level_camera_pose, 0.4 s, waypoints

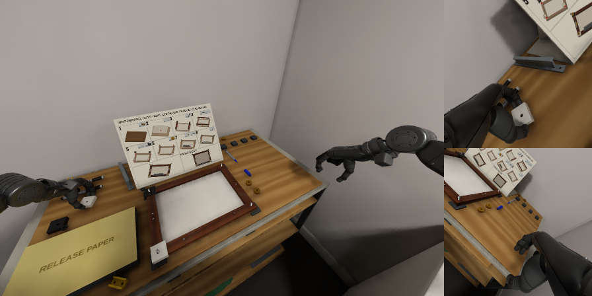R 398 397 388, 0 100 0, -61 -1 79, 51, tips 15 14 124, 24 80 125, 7 80 126, -10 40 66, -22 39 59. L -526 500 348, 0 100 0, 18 0 -98, 41, tips 15 -18 124, 24 -74 126, 7 -74 126, -10 -40 66, -21 -39 60. Base. Head 0 30. Camera 531, 0 59 81, 100 0 0
R599599347500600500439499579051t500500500i500500500m500500500r500500500l500500500 L368625337500600500518500402041t500500500i500500500m500500500r500500500l500500500 B500500500 E500500

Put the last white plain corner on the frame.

R599599347499600500439499579051 L368625337500600500518500402026t501496499i500503499m500503499r500500497l500500498 E499500
